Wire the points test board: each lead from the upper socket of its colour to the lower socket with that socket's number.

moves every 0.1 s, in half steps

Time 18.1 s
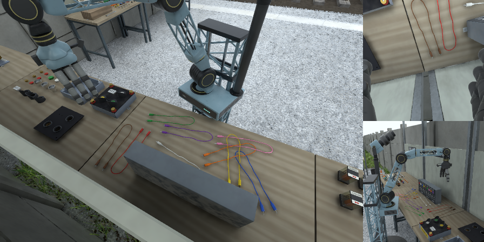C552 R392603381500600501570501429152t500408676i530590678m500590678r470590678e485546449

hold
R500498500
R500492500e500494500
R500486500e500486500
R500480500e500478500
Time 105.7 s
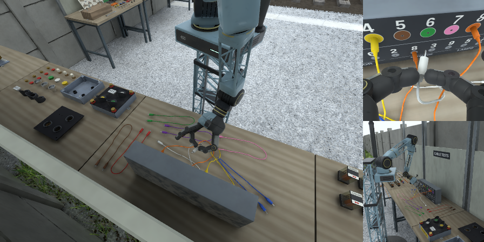C552 R515666341451570448423492563006t500482659i530594676m500511661r470603673e526505361

R544580456497476500500t500513492i500501500m500480487r500496502
R528592461497478500500t500515491m500478485
R513592467498480499500t500516490m500476484r500496502
R498586473498484499500t500518489m500473481e494588475
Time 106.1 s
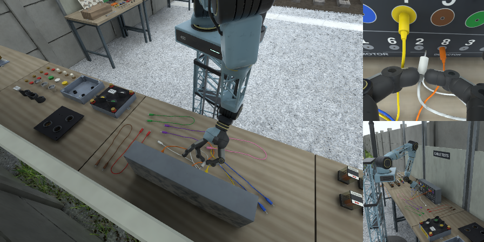C552 R523684331459569440414492550006t500482659i530595676m500511661r470599675e529525353

R490574477498490499500e496574482
R487560480498494499500r500498500
R488538486
R492516494t500517489i500499500m500474482r500498501
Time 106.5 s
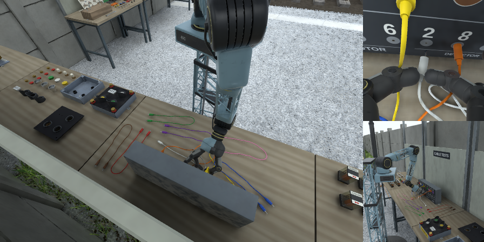C552 R521697327462568438411493546006t500483659i530595676m500511661r470596676e528537350

Rt500514492i500497501m500479487r500496502
Rt500510494i500495502m500484491r500494503
Ri500498501m500485492r500496501
R498502499i500501500r500499500
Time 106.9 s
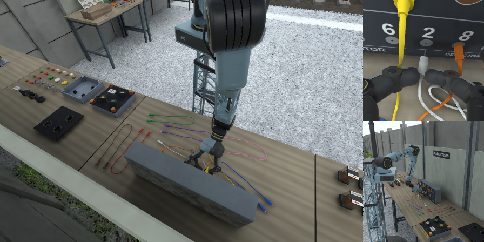C552 R521697327462568438411493546006t500483659i530591678m500512661r470591678e527537350

R496500495m500485491r500502499
R494500491
R494500488500502500500
R496500489
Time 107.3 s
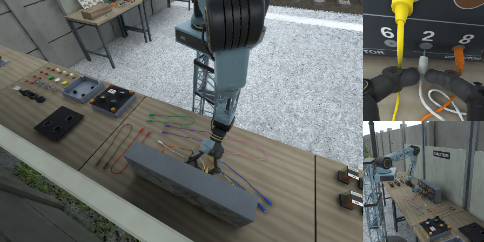C552 R520697325462568438412493546006t500483659i530594677m500512662r470593677e527537350

R496500492
R495500494
R495500494
R495500494500506500500
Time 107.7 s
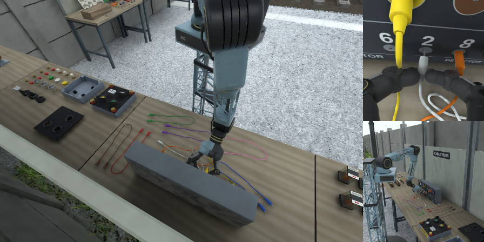C552 R519697324462569438412493547006t500483659i530594677m500512662r470593677e526537350

R494500495500510500500t500511494i500501499m500482489r500502499
R494500498500508500500t500513493m500480487
R494500498500504500500t500514492m500477485
Rt500516490m500475483
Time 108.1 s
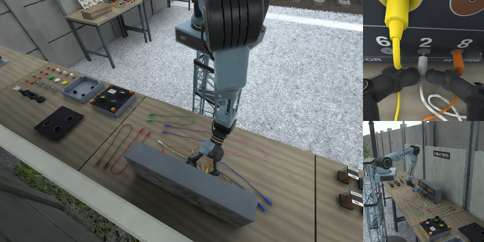C552 R518697323459569440414494551005t500483659i530594676m500512662r470594676e526537350

R497500498t500517489m500473481
R497500498t500518488m500471478
R492500497500504500500t500519488m500470478
R489498494499506502500
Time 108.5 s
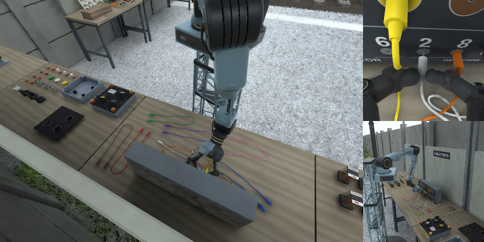C552 R518697323459569440415494552005t500483659i530595676m500512662r470595676e526537350

R489498491m500469477
R490498493t500519488
R492498494t500515490i500507497m500476482r500507497
R492500494t500506496i500520489m500491492r500517491
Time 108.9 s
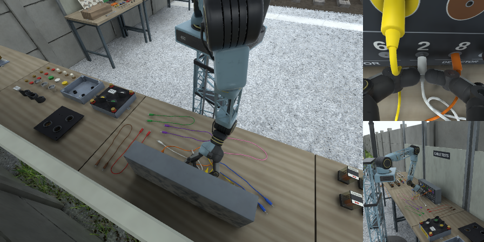C552 R517697322458568441415493553005t500483659i530596676m500512662r470596676e526537350

Rt500499499m500503497r500522487
Rt500497499i500520487m500505498
Ri500515488m500506499r500515488
Rt500497500r500510492
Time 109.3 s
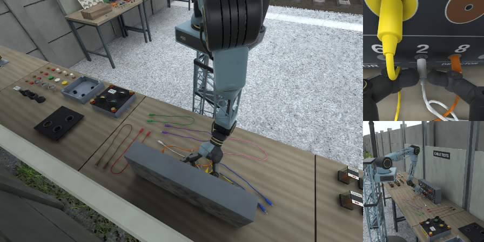C552 R516697322457568441416493553011t500482657i530620661m500516660r470617663e526537350

Rm500502500
R499500502t500498501i500503497
R500502503502502497500i500503497r500501499
R504502505505502496500t500499501i500503497m500499500
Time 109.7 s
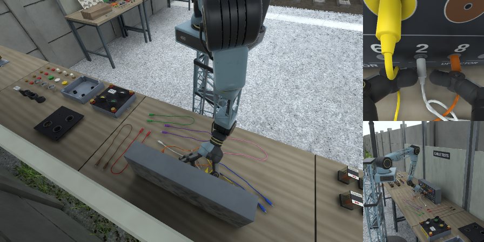C552 R517697322457569441416494554015t500480658i530620661m500518660r470624657e525536350

R504504508509504494500i500503497
R506506509510506493500t500501500i500506495
R505508506510506493500t500505500m500496500
R505510506508504496500
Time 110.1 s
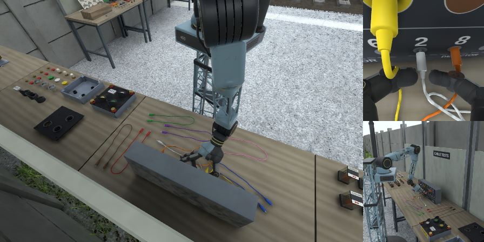C552 R518698324459574448417494556013t500481658i530621660m500517660r470625657e523534351

R503508502504500498500t500505500m500496500
R502504501501500498500t500504500m500496500
Rt500503500m500496500
R497500500t500501499m500497499
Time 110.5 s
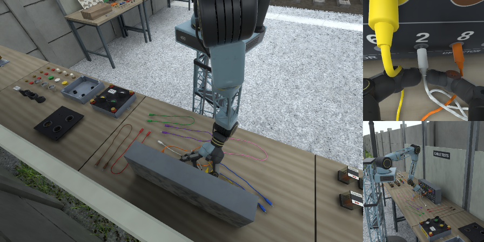C552 R518699324459576449418494556005t500485658i530625657m500513660r470625657e523534351

Rt500507495i500497502m500488493r500495505
Rt500513492i500494505m500479487r500493506
R498500499t500517489i500492507m500475483r500493506
Rt500517489i500492506m500476484r500492506
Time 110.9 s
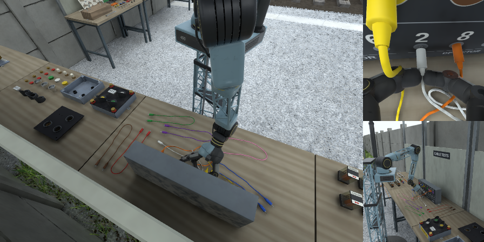C552 R518700324459576449418494556000t500486658i530620661m500508657r470619662e523534351

R498500496t500517489i500492506r500492506
R496502492t500516490i500492506m500478486r500492506
R491502488i500492505r500492505
R489502484t500517489i500492505m500477485r500492505e503500500
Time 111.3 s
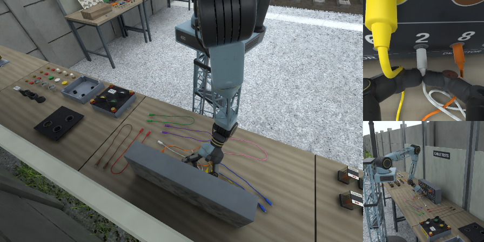C552 R518700324459576449418494556000t500487657i530610668m500508657r470610668e522535351

R489502481i500494504r500492505
R489502481t500516490i500493504r500492505
R489502481
R487502477i500497501
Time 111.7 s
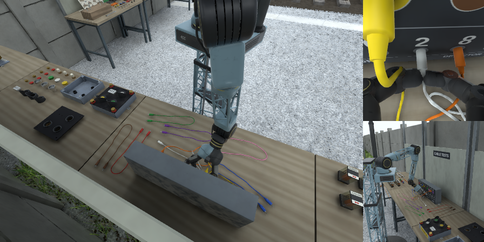C552 R517700323459576449417494556000t500488656i530602674m500509656r470601674e523535351

Ri500498501
Ri500497501m500476487
hold
hold
R491496486t500514493i500501500m500478488r500501499
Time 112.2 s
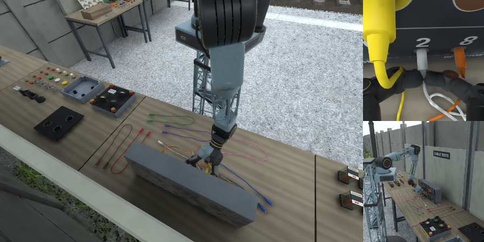C552 R517701322459576449417494556000t500488655i530598675m500509656r470600675e523535351

R494494491t500506497i500511494m500488495r500510493
R495494494t500497501i500520487m500502501r500519487
R498494496t500493502i500522485m500508503r500518488
R500494497t500493502m500509504r500517487
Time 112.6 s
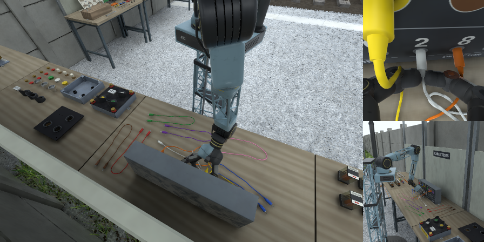C552 R517700323459575449418494556003t500485657i530614665m500511658r470615665e523535351

R502498501t500494502i500511492m500508503r500510492
R502500504t500495501m500503501
Rt500497501
Rm500499500
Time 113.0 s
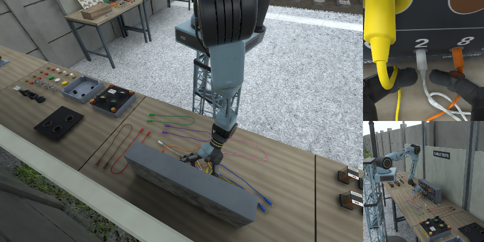C552 R517700323459576449418494556016t500479658i530624658m500518660r470625657e523534351

hold
R502498504
R515488524
R528474546t500501500
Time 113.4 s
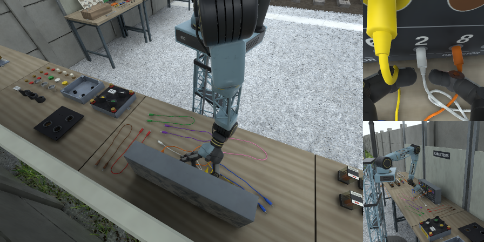C552 R518699325459576449418494556016t500478658i530623658m500517660r470625657e523533351

R541458562500502500500t500502500
R546448568t500500499m500502500e536458510
R548442569502508497500t500497500m500505500e535448514
R544436571504514495500
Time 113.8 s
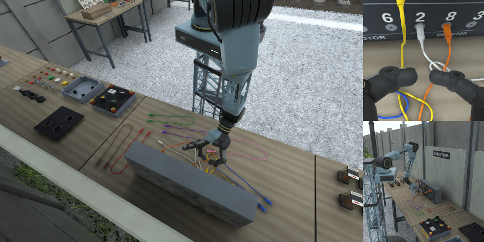C552 R527688338459576450419494558017t500479658i530623658m500519660r470624657e529525353

R535430572505520494500t500497500
R526428575506524492500
R513426578506532492500
R494428576506540492500r500505496
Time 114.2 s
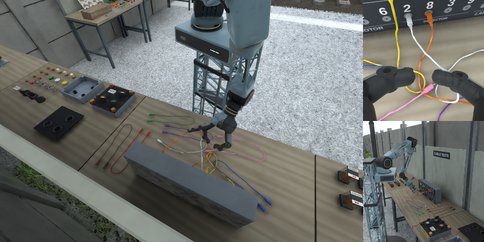C552 R532673353457580458427496568023t500476658i530623658m500522660r470622660e529509359

R468436568506542492500r500505496
R445448559508542493500r500502499
R428464551506540495500r500499501
R419476544507540498500
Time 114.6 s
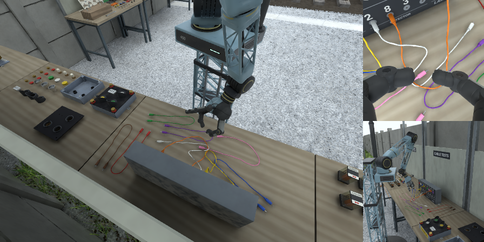C552 R522662367452584475449496586023t500476658i530623658m500522661r470625656e520495366

R409490536506538499500
R404502530506538499500
R401516525506538502500
R401528520505538504500
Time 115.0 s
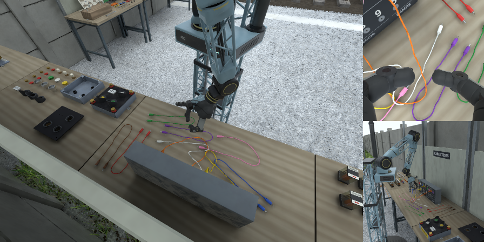C552 R502662374447584493475493596023t500476658i530623658m500522661r470625657e506493370

R406542514504536505500
R410552509504536505500
R416564504504534508500
R426574498503534510500
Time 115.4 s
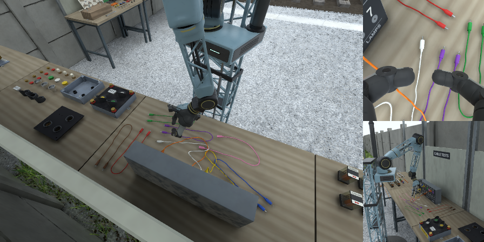C552 R482673377444582510501489599023t500476658i530623658m500522661r470625657e493504368

R441584495501532511500
R452588494501530511500
R466586492501528511500
R480580490500524510500
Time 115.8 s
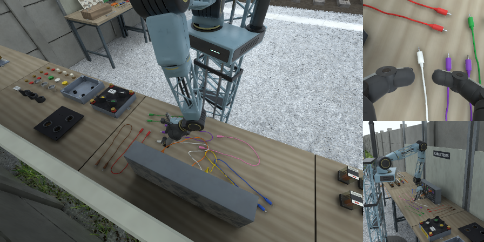C552 R471691376441577524525489596023t500476658i530623658m500522661r470625657e487525361

R493568492500520510500
R498552496501514508500
R500528497499508504500
hold
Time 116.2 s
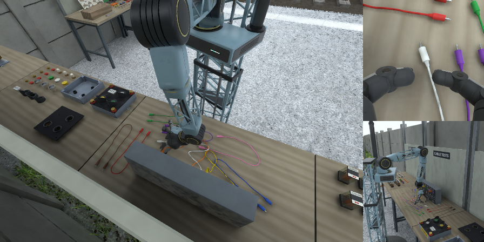C552 R470702375440574532537490592023t500476658i530623658m500522661r470625657e487538358

hold
hold
R487506510496492495500
R475512519494484488500
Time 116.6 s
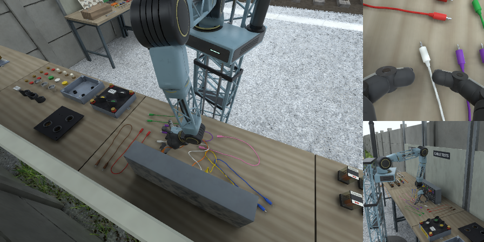C552 R469703375441575529535491593023t500476658i530623658m500522660r470625657e487538358

R469516524493484487500
R471518521494488488500
R479520514498492493500
R488520506
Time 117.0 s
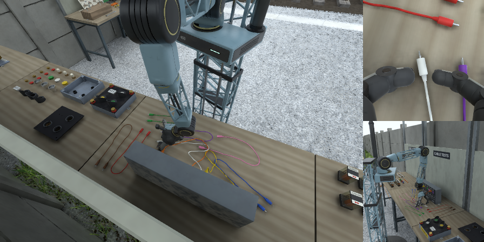C552 R464707379444580521525492596023t500476658i530623658m500522660r470625657e481538360

R494518501
R498514499t500502500m500498500
R500512500t500505500m500494500
R499510502
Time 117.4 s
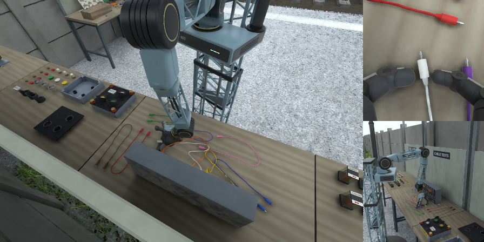C552 R463710379445580522525491596020t500477658i530623658m500521661r470626656e481541360

R500508503t500504500m500494500
Rt500503500m500494500
Rt500503500m500499500
Rt500503500
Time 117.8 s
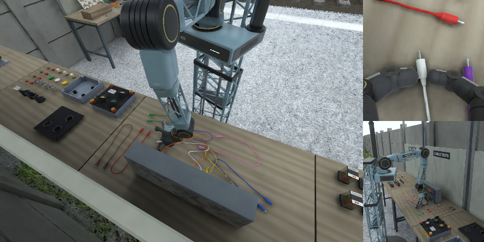C552 R463711379445581522525491596010t500481658i530623658m500514661r470626655e480541360

Rt500504500
Rt500502499i500501499m500493497r500497502
Rt500507495i500498502m500483491r500494505
R500502500t500512491i500494505m500475484r500492507
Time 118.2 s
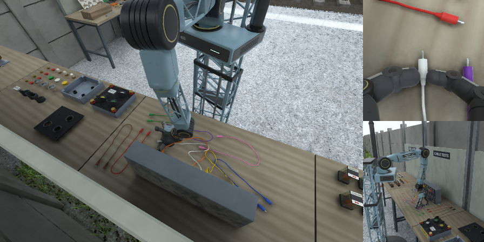C552 R463711379445581522525490596007t500483658i530623659m500513660r470627655e480541360

R500494500t500515491i500491507m500475484r500493506
R503482500i500490507m500475484r500493506
R507474498t500516490i500493505r500493506
R510468497m500474483r500492506
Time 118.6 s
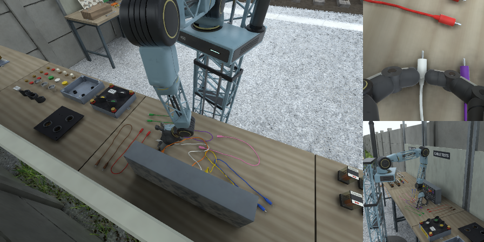C552 R464707379445581521525491596006t500482658i530608670m500512660r470620661e481538360

R511458496t500514492i500500499m500478487r500492506
R512454497t500511494i500499500m500483491r500492506
R508470499t500509495i500501500m500487493r500492505
Ri500504498r500492505
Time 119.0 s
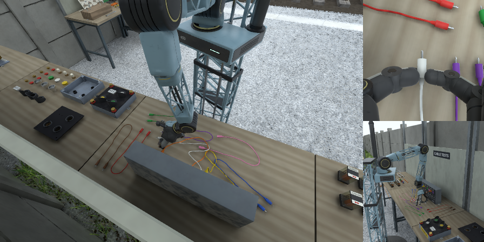C552 R466699379444580521525492597006t500482659i530602674m500511661r470611667e482530362

Rr500492505
Ri500503498r500492505
R500494503r500492505
R502472504500492500500r500492504
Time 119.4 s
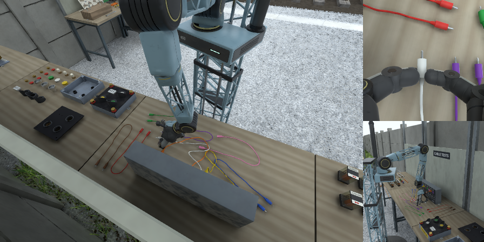C552 R466699379444580521525492596006t500482659i530605672m500511661r470602673e482530362

R507446508500482500500
R516422505502474501500e534422511
R526408499503472500500i500503498r500497501e545410517
R538406486503470500500m500486491
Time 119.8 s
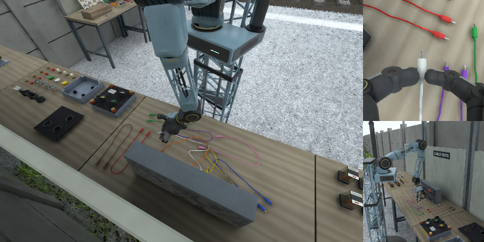C552 R469684379442580512508491599006t500482659i530605672m500511661r470596676e489515364

R549414475503468500500t500511493m500483489
R559426462503468502500t500513493m500481488
R566438450503470502500t500514491m500479486
R572452439503470502500t500516490m500476484
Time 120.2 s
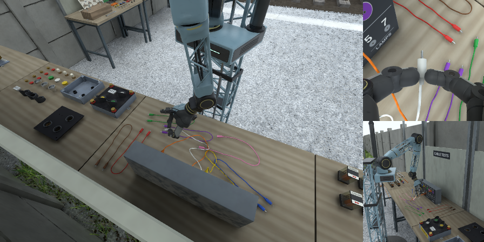C552 R481667371440580499485489598006t500482659i530605672m500511661r470594676e501499368

R573464438502472501500t500517489m500474482
R575476434502472501500
R578484431502474501500
R581490431502474501500
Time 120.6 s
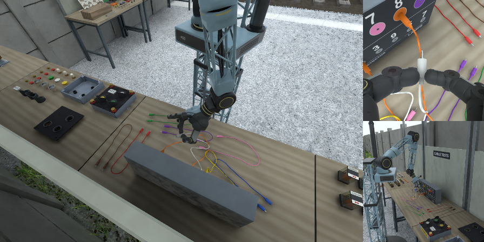C552 R498662357440579488465487593006t500482659i530605672m500511661r470594676e514494368

R581496431502474501500
R579502432500476500500
R579506432500476500500
R581510434500476500500
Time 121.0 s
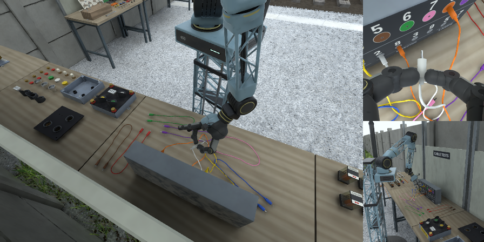C552 R515662342443579479449486585006t500482659i530605672m500511661r470594676e524496366

R580514435500476500500
R581516436500476500500
R581518436502476501500
R582522439502474501500
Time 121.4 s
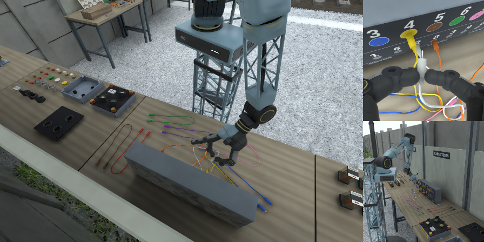C552 R533665328446579470435484574006t500482659i530605672m500511661r470594676e534501363

R579524442499474502500
R571526446497474500500
R559526452500476500500
R537524458500478500500
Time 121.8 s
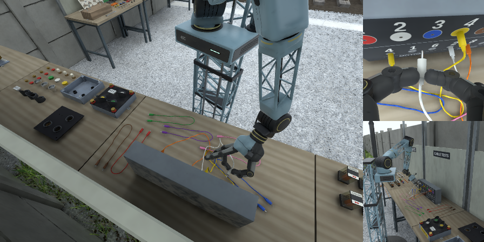C552 R548671316452578461423483561006t500482659i530605672m500511661r470594676e542509359

R517520465500482500500
R505512481498488499500
hold
Rt500516490m500476484
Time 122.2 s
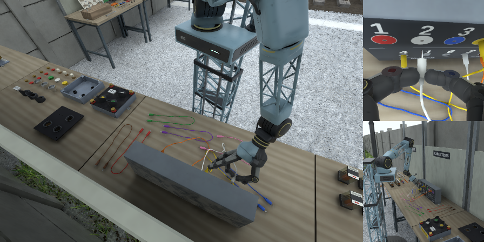C552 R551674311455578457418483554006t500482659i530605672m500511661r470594676e543512358

R500498500t500513492i500501499m500481488r500497501
Rt500509495m500486492r500496502
Rm500487492r500498501
Rr500501500
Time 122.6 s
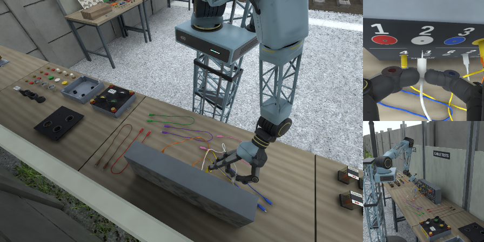C552 R551674311456578457417483554006t500482659i530601674m500511661r470592678e543512358

Ri500505497
R495500496
R493500492
R493500490
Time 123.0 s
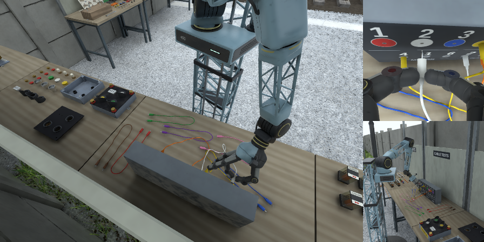C552 R550674310456578457417483554006t500482659i530606672m500511661r470593677e542512358

R493498490501500498500
R493498492
R495498494
R495500494
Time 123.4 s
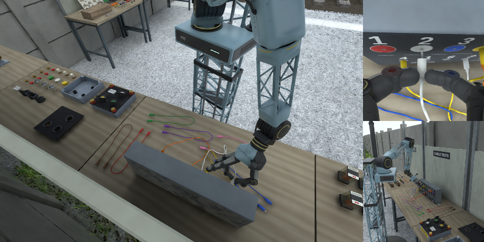C552 R549673308456579457417483554006t500482659i530606672m500511661r470593677e541512358

R496500492
R495500494500504500500
R496498495499508502500
R497498498i500502499m500486491r500501499
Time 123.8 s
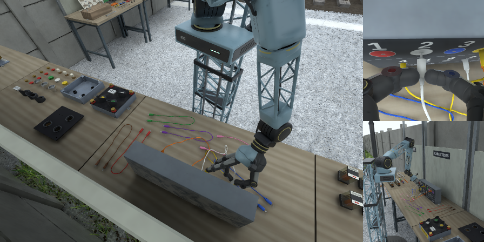C552 R548673306454579458419483556006t500482659i530606672m500511661r470593677e541512358

Rt500511493m500483489
Rt500513492m500481488
Rt500514491m500479486
Rt500517489m500475482r500501500
R494498498500502500500t500519488m500472480
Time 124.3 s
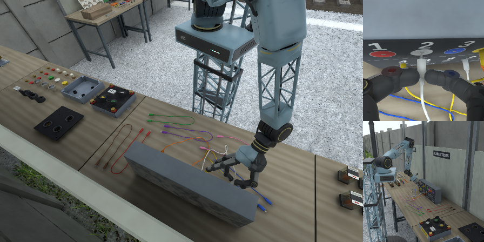C552 R548673306454578458419483556006t500482659i530608670m500511661r470594676e541512358

R491498496500504500500
R490496493m500472479
R489498491t500516490m500476483
R489498491t500507496m500489494
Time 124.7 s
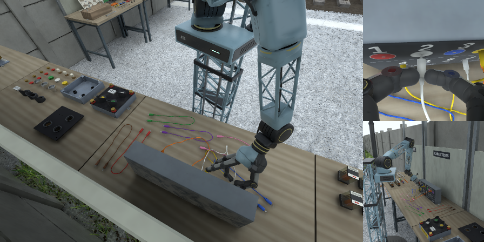C552 R548673306454579459420483557006t500482659i530608670m500511661r470595676e540512358

Rt500499500m500499500
Rm500501500
Rt500499500
Rt500498500m500502500
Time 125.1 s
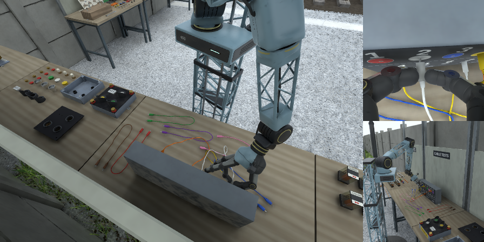C552 R547673305454578459420483558007t500481659i530608670m500512661r470595676e540512358

Rt500497500m500503500
Rt500495500m500504500
Rt500498499i500508494m500505499r500515492
Rt500501499m500503499r500519489
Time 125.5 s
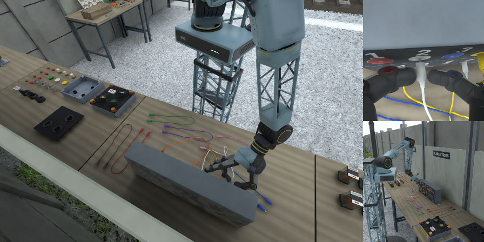C552 R547673305453578459420483558015t500478659i530611668m500516661r470601673e540513358

Ri500509493r500520488
R502500504t500503500i500510492r500516489
R502502507t500502500i500509492r500512491
R504506511500498500500i500507494r500508493
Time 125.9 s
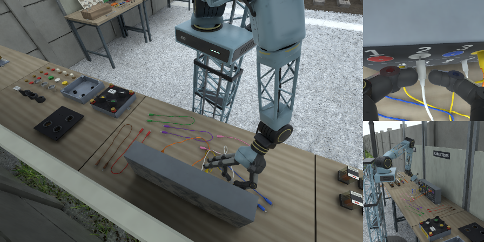C552 R547673306454578459420483558013t500480658i530622660m500517660r470621660e540513358

R506508515500496500500t500501500i500504496m500499500r500505496
R506510515t500504500m500495500
R504512511500498500500t500505500
R501508506m500495500
